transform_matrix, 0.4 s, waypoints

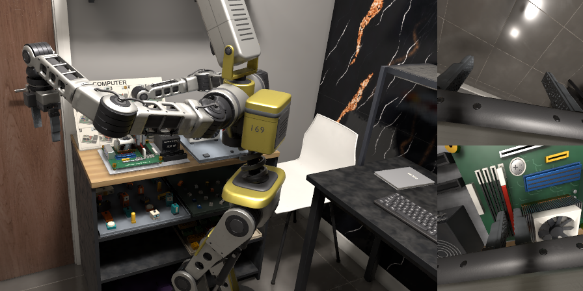R 496 -114 69, 0 0 -100, 64 77 0, 13. L 432 444 332, 0 0 -100, -92 38 0, 110. Base. Camera -401 1227 798, 34 -84 -41, -91 -40 7
right matrix: -0.771 0.637 0.002 0.496 0.637 0.771 0.001 -0.114 -0.001 0.002 -1.000 0.069; gripper: 0.013
left matrix: -0.381 -0.925 -0.001 0.432 -0.925 0.381 0.000 0.444 0.001 0.001 -1.000 0.332; gripper: 0.110
base: 0.000 0.000 0.000

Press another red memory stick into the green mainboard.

right matrix: -0.837 0.547 0.005 0.476 0.547 0.837 0.003 -0.144 -0.002 0.005 -1.000 0.116
left matrix: -0.388 -0.921 0.001 0.432 -0.921 0.388 -0.002 0.444 0.002 -0.002 -1.000 0.332
